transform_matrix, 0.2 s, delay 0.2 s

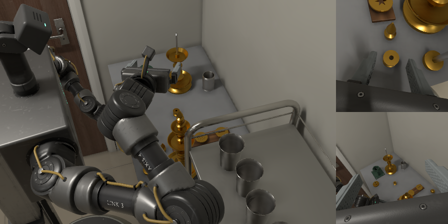R 392 -89 1433, 51 79 -35, 85 -53 5, 110. L 375 152 817, 59 -33 -74, -49 -87 0, 52. Base. Camera 177 -844 2112, 20 64 -74, 94 -35 -5
right matrix: 0.145 0.847 0.511 0.392 0.319 -0.529 0.786 -0.089 0.937 0.049 -0.347 1.433; gripper: 0.110
left matrix: 0.643 -0.490 0.589 0.375 -0.363 -0.872 -0.329 0.152 0.675 -0.003 -0.738 0.817; gripper: 0.052
base: 0.000 0.000 0.000

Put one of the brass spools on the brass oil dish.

right matrix: 0.145 0.847 0.512 0.392 0.319 -0.529 0.786 -0.089 0.937 0.049 -0.347 1.433
left matrix: 0.643 -0.490 0.589 0.386 -0.363 -0.872 -0.328 0.146 0.674 -0.003 -0.738 0.787
